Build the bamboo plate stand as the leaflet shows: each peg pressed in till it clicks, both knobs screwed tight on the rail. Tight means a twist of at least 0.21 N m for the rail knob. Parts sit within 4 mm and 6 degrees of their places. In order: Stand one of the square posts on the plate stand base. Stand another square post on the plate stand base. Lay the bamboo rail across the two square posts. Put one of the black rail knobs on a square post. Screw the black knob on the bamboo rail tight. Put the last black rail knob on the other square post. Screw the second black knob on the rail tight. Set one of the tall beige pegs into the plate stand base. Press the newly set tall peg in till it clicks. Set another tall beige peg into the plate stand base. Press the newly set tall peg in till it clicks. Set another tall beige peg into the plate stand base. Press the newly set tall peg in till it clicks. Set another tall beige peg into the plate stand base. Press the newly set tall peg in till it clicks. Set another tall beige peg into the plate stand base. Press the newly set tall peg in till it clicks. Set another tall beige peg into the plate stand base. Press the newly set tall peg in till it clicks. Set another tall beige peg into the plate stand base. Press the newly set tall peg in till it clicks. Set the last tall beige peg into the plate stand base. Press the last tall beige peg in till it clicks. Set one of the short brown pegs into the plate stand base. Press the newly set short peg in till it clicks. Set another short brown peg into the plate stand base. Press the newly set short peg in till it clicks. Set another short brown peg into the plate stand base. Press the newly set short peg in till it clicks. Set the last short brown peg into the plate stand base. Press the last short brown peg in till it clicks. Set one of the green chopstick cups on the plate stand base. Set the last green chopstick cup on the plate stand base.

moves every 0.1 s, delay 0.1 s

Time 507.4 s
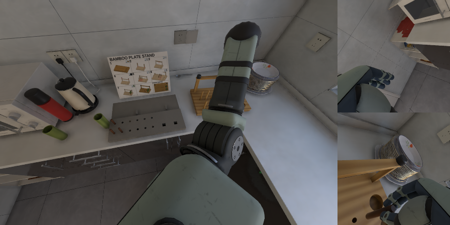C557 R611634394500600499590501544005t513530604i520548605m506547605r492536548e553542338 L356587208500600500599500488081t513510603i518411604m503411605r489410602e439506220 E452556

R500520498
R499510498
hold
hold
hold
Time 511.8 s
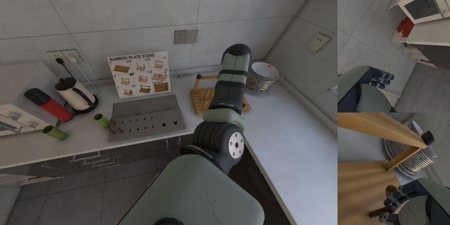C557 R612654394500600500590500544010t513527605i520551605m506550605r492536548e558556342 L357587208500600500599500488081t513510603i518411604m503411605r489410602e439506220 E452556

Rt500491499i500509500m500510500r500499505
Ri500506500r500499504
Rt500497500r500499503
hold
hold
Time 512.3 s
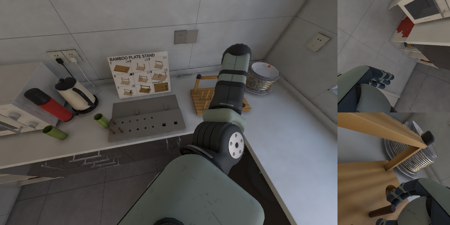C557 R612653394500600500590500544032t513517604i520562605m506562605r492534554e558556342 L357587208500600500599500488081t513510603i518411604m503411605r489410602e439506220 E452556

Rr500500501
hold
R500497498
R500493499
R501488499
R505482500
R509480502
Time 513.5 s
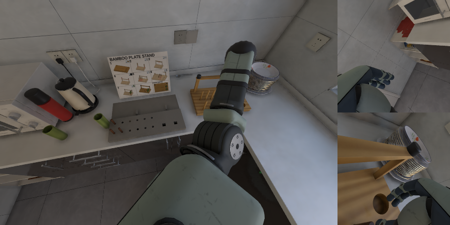C557 R618645396499600499590501544033t513517605i520562605m506562605r492534555e559553340 L356587208500600500599500488081t513510603i518411604m503411605r489410602e439506220 E452556

hold
R499505499501500500500
R499511499
R500513499
R501511499
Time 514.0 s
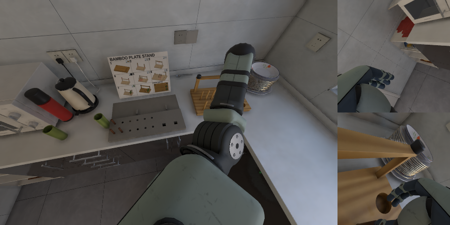C557 R617648396500600500590500544033t513517605i520562605m506562605r492534555e560555341 L357588208500600500599500488081t513510603i518411604m503411605r489410602e439506220 E452556

R500511498
R500512498
R501514497t500499500
R501515498
R501512499
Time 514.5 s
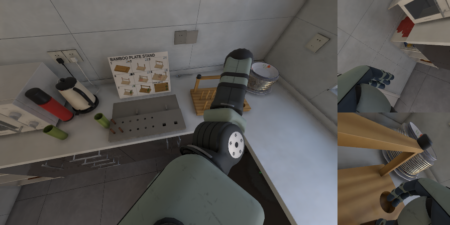C556 R618652398500600501590500544032t513517604i520562605m506562605r492534555e562560342 L357588208500600500599500488081t513510603i518411604m503411605r489410602e440506221 E452556

Rt500499501
hold
hold
R501502497t500498501
R501491497
R500477499
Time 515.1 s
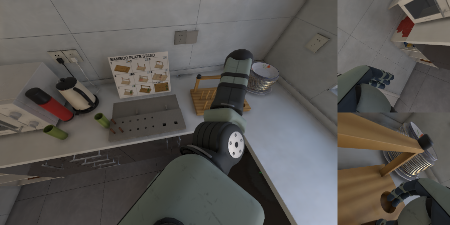C557 R618652397499600500590501544032t513518604i520562605m506562605r492534555e562560342 L357588208500600500599500488081t513510603i518411604m503411605r489410602e440506221 E452556

R496466498t500501500i500499500m500499500
R484467496501496499500t501505499i499498500
R471474496500492499500t501508499i499497500m500498500r500500498
R459482497500488500500t500502500i500499500m500500501r500501500
R451487497500486500500t500498500i500501500r500500501
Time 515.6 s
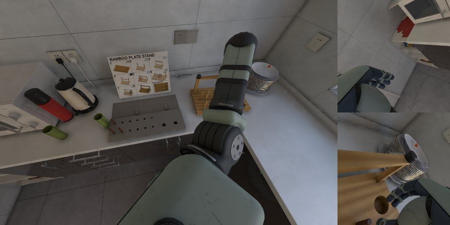C557 R611638396500600500587500549028t513520604i520560605m506561605r492534555e554546340 L356587208500600500599500488081t513510603i518411604m503411605r489410602e439506220 E452556

R448491495499485500500r500500501
R446493493499485500500
R446495492500484500500
R446496491500484500500
R446497490500484501500
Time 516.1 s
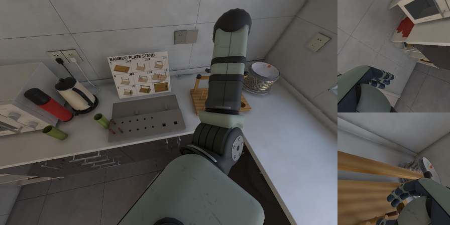C557 R583634394500600500570500571031t513518604i520561605m506561606r492534556e540533336 L357587208500600500599500488081t513510603i518411604m503411605r489410602e439506220 E452556

R447498490500484501500
R448499489500484500500
R447500487499484500500
R447500485499483500500
R448500485500483500500
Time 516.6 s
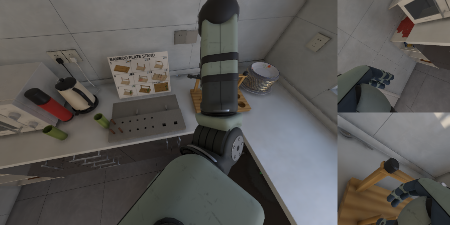C557 R553633389500600500545500589031t513518604i520561605m506561606r492534555e527526331 L357587208500600500599500488081t513510603i518411604m503411605r489410602e440506220 E452556

R448500484500483501500
R448501483500483501500
R448502482500483500500
R450503481499483500500
R450503480499482501500
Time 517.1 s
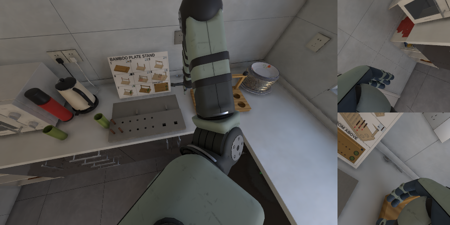C557 R524634381500600500514500599031t513518604i520561605m506561606r492534555e515523326 L357587208500600500599500488081t513510603i518411604m503411605r489410602e440506220 E452556

R450502480500482501500
R451503479500482500500
R450503478500482500500
R451504477500482500500
R452504476500482501500
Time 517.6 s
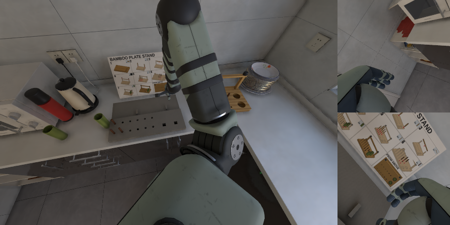C557 R496636370501600500480501598031t513518604i520561605m506561606r492534555e504522321 L357588208500600500599500488081t513510603i518411604m503411605r489410602e440506220 E452556

R453505475500482501500
R453505475500482500500
R453505474499481500500
R454505473499482501500
R455506472500482501500
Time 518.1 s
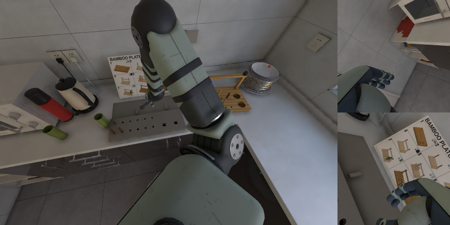C557 R470639357501600499448501585031t513518604i520561605m506561606r492534555e493525315 L357588208500600500599500488081t513510603i518411604m503411605r489410602e440506220 E452556

R455507471500482500500
R455508471500482500500
R456508470500482501500
R457509469500482501500
R459511470500483500500
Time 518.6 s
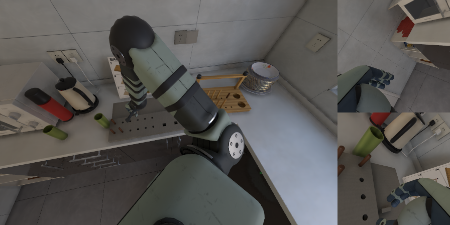C557 R444643341500600500422501563031t513518604i520561605m506561606r492534555e482530308 L357588208500600500599500488081t513510603i518411604m503411605r489410602e440506220 E452556

R463512472500484500500e488517501
R469512475499487501500e492517506
R479512483499491501500e491516503
R488511490500494500500e492514501
R495507495e495509501
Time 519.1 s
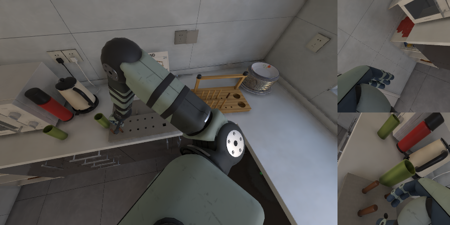C557 R426650328501600499408501540031t513518604i520561605m506561606r492534555e476538307 L357588208500600500599500488081t513510603i518411604m503411605r489410602e440506220 E452556

hold
R502499500500500501500
R502499500
hold
hold
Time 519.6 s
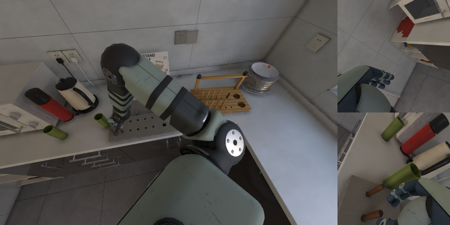C557 R424652327500600500407500538031t513518604i520561605m506561606r492534555e475540307 L357588208500600500599500488081t513510603i518411604m503411605r489410602e440506221 E452556

hold
R502500500
R503500501
hold
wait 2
R502506497t500503500i500497500m500496499
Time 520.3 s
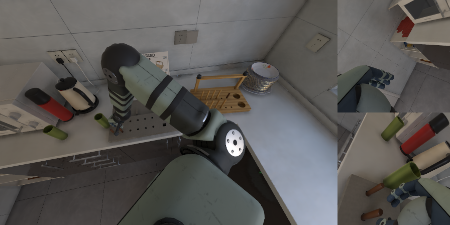C557 R424652327500600500407500538031t513518604i520561605m506561606r492534555e475540308 L357588208500600500599500488081t513510603i518411604m503411605r489410602e440506220 E452556

R503512495t500507500i500493500m500492499
R502513497500499500500t500510500i500490500m500489500
R502511499t500508500i500492500
Rt500504499i500498499m500499499
R501501500t500499500i500499500m500499500
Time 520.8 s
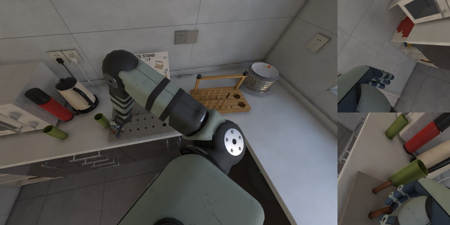C557 R425657326501600499407501537012t513527604i520552605m506551606r492534555e473544308 L357588208500600500599500488081t513510603i518411604m503411605r489410602e440506221 E452556

Rt500501500i500497500m500497500
Rt500502501
Rt500503500
R501499500
R501494500t500506498i499497499m499497499r500500498
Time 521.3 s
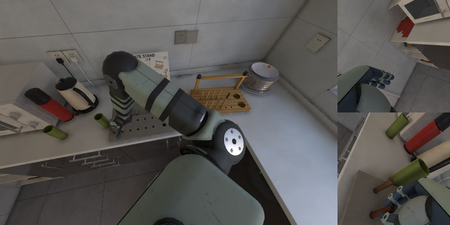C557 R425658326500600500407501537008t513528605i520549605m506548605r492534555e473544309 L357588208500600500599500488081t513510603i518411604m503411605r489410602e440506221 E452556

R502488500
R502484500t501506498i499496499r500500497
R501483500t501506498i500496498m500497498
R501485499t501507498i500494498m500496498r500500498
R501488500r500500498
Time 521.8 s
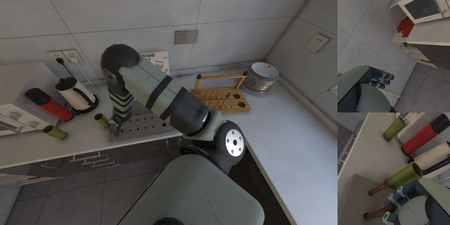C557 R425652326500600500407501537005t513530604i519548605m505547605r492534552e475539307 L357588208500600500599500488081t513510603i518411604m503411605r489410602e440506221 E452556

R501494500t500509497r500500498
Rr500500498
Rr500500498
Rm500496498r500500498
R502498501t501508498m500496499r500501498
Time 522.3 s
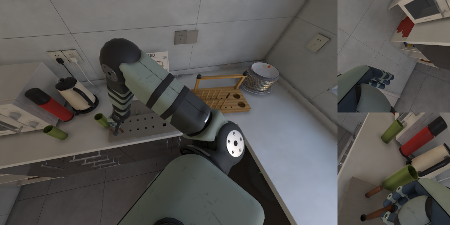C557 R425649326500600500407501537004t512530604i520547605m505547605r492534550e476537306 L357588208500600500599500488081t513510603i518411604m503411605r489410602e440506221 E452556

R507492504500502500500t501506498m500497499
R513486510500504500500i499496499
R521483518500508501500t501505499r500501499
R530483524500511500500m500498499
R537483528500512500500r500501500
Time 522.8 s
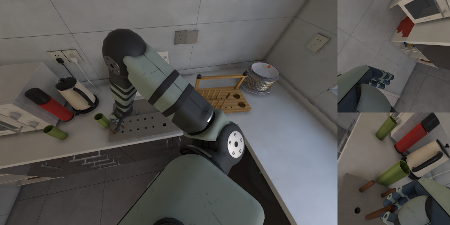C557 R430644330500600499410500543005t513530604i520547605m505546605r492535547e480532308 L357588208500600500599500488081t513510603i518411604m503411605r489410602e440506221 E452556

R542483530500513500500i499497499
R543485529501514500500
R544486528501515500500r500500501
R545486527500515499500
R545487526500514500500
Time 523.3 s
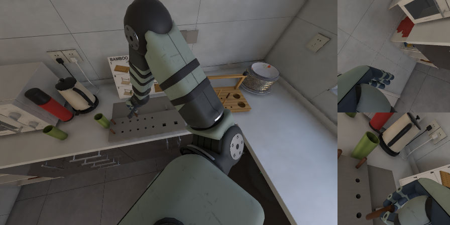C557 R452635346500600500424500565005t513529604i520547605m505546605r492536548e493523313 L357588208500600500599500488081t513510603i518411604m503411605r489410602e440506220 E452556

R547488525500514500500
R548488524500515500500
R548489522500515500500
R549489521500515499500
R549489519500515499500
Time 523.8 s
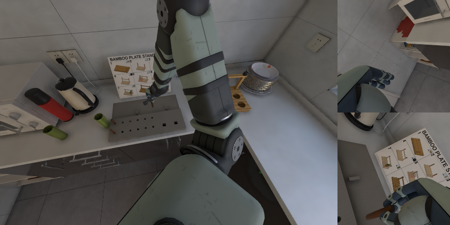C557 R477629359499600500445500583005t513529604i520547605m505546605r492536548e508517317 L357588208500600500599500488081t513510603i518411604m503411605r489410602e440506220 E452556

R549489518500515500500
R550491517501515500500
R551491516501515500500
R552491515500516499500
R551492513500515499500e511497497
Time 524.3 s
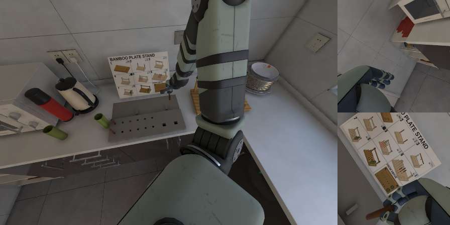C557 R504624369499600500470500596005t513529604i520547605m505546605r492536548e523513317 L357588208500600500599500488081t513510603i518411604m503411605r489410602e440506220 E452556

R552492512500515500500e502498498
R552493510500515500500e494500500
R552493509501515499500e490503503
R552494508501515499500e500503505
R553494506500515500500e506504507
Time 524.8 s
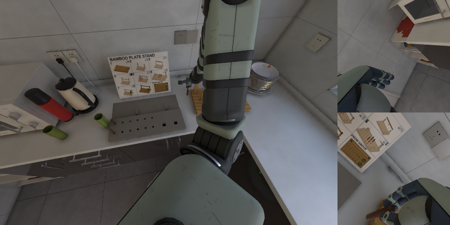C557 R533620376500600500499500600005t513529604i520547605m505546605r492536548e525512317 L357588208500600500599500488081t513510603i518411604m503411605r489410602e439506220 E452556

R555495504500515500500e506506509
R553496503501515500500e511506508
R553497502500515500500t500506498i499496498e511508511
R553498500500515500500e509510513
R554499499500515499500e514510512
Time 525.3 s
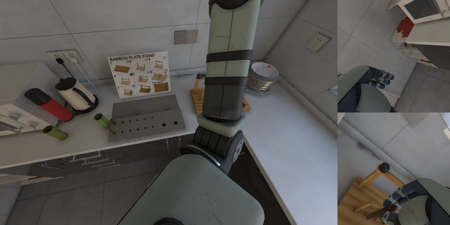C557 R562618378500600500527500596005t513530604i520547605m505546605r492536548e530515321 L357588208500600500599500488081t513510603i518411604m503411605r489410602e439506220 E452556

R555500497500515500500e521509509
R554501495501514500500e522510509
R553504492501514500500e516516514
R552507491500514499500e517518514
R551511491500514499500e524518511
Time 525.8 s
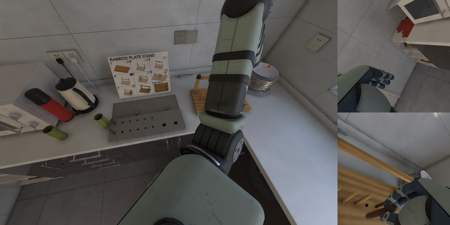C557 R591620377500600500552500585005t513530604i520547605m505547605r492536548e540521327 L357588208500600500599500488081t513510603i518411604m503411605r489410602e439506220 E452556

R548515490501513500500e528519509
R539522490501510500500
R528528492500507500500
R515533495500504499500
R505534498
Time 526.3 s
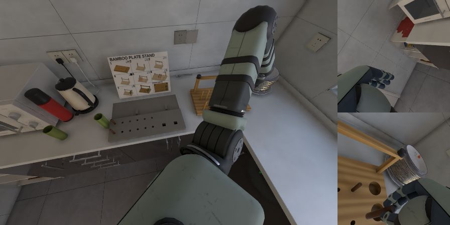C557 R614630372499600500569501572005t513530604i520547605m505547605r492536548e554532332 L357587208500600500599500488081t513510603i518411604m503411605r489410602e439506220 E452556

R500529498
R499520498
R500509498
R500502499
hold
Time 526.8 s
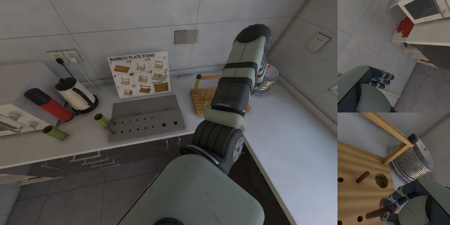C557 R615644372500600500570500572005t512530604i520547605m505547605r492536548e559541335 L356588208500600500599500488081t513510603i518411604m503411605r489410602e439506220 E452556

hold
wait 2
R500499498
R499498498
R499498498
hold
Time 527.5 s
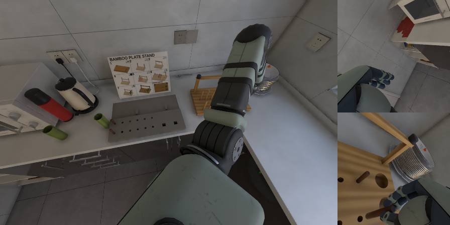C557 R615644372501600500570500572005t513530604i520547605m505547605r492536548e559541335 L356588208500600500599500488081t513510603i518411604m503411605r489410602e439506220 E452556

hold
R500506498
R500513498
R500513498
R500510498
R500505498
